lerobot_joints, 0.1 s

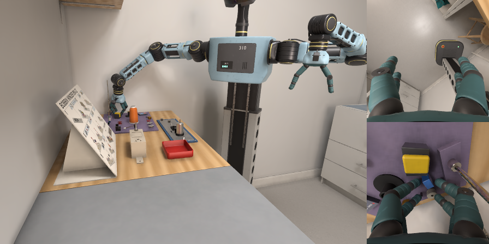R joints 35 93 -75 71 -93 58 -132, 253 -711 35, -18 -26 -95, 45 -88 15, 26, tips 18 -21 131, 19 21 131, -19 22 131, -19 -21 131. L joints 97 103 -75 137 -75 106 -54, 286 359 293, 0 0 -100, 0 -100 0, 112, tips 19 66 131, 19 -66 131, -19 -66 131, -19 66 131. Torso joints 752. Base. Camera 1278 377 406, -83 -48 -29, -51 86 2
{"right_j1.pos": 35.3, "right_j2.pos": 93.4, "right_j3.pos": -75.0, "right_j4.pos": 70.6, "right_j5.pos": -92.9, "right_j6.pos": 58.2, "right_j7.pos": -131.9, "right_grip.pos": 23, "right_thumb_x.pos": 18.4, "right_thumb_y.pos": -20.9, "right_thumb_z.pos": 131.5, "right_index_x.pos": 18.6, "right_index_y.pos": 21.1, "right_index_z.pos": 131.0, "right_middle_x.pos": -18.6, "right_middle_y.pos": 21.5, "right_middle_z.pos": 131.3, "right_ring_x.pos": -18.6, "right_ring_y.pos": -21.3, "right_ring_z.pos": 131.1, "left_j1.pos": 97.1, "left_j2.pos": 103.1, "left_j3.pos": -75.1, "left_j4.pos": 137.4, "left_j5.pos": -74.7, "left_j6.pos": 105.8, "left_j7.pos": -53.8, "left_grip.pos": 100, "left_thumb_x.pos": 18.6, "left_thumb_y.pos": 66.1, "left_thumb_z.pos": 131.0, "left_index_x.pos": 18.6, "left_index_y.pos": -66.1, "left_index_z.pos": 131.0, "left_middle_x.pos": -18.6, "left_middle_y.pos": -66.1, "left_middle_z.pos": 131.0, "left_ring_x.pos": -18.6, "left_ring_y.pos": 66.1, "left_ring_z.pos": 131.0, "t1.pos": 752.3, "forward.pos": 0.0, "left.pos": 0.0, "turn_left.pos": 0.0}

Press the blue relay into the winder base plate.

{"right_j1.pos": 35.3, "right_j2.pos": 93.4, "right_j3.pos": -75.0, "right_j4.pos": 70.6, "right_j5.pos": -93.0, "right_j6.pos": 58.1, "right_j7.pos": -131.9, "right_grip.pos": 10, "right_thumb_x.pos": 18.4, "right_thumb_y.pos": -14.9, "right_thumb_z.pos": 131.5, "right_index_x.pos": 18.6, "right_index_y.pos": 11.1, "right_index_z.pos": 131.0, "right_middle_x.pos": -18.6, "right_middle_y.pos": 15.5, "right_middle_z.pos": 131.3, "right_ring_x.pos": -18.6, "right_ring_y.pos": -11.3, "right_ring_z.pos": 131.1, "left_j1.pos": 97.1, "left_j2.pos": 103.1, "left_j3.pos": -75.1, "left_j4.pos": 137.4, "left_j5.pos": -74.7, "left_j6.pos": 105.8, "left_j7.pos": -53.8, "left_grip.pos": 100, "left_thumb_x.pos": 18.6, "left_thumb_y.pos": 66.1, "left_thumb_z.pos": 131.0, "left_index_x.pos": 18.6, "left_index_y.pos": -66.1, "left_index_z.pos": 131.0, "left_middle_x.pos": -18.6, "left_middle_y.pos": -66.1, "left_middle_z.pos": 131.0, "left_ring_x.pos": -18.6, "left_ring_y.pos": 66.2, "left_ring_z.pos": 131.0, "t1.pos": 752.3, "forward.pos": 0.2, "left.pos": -0.2, "turn_left.pos": 0.0}
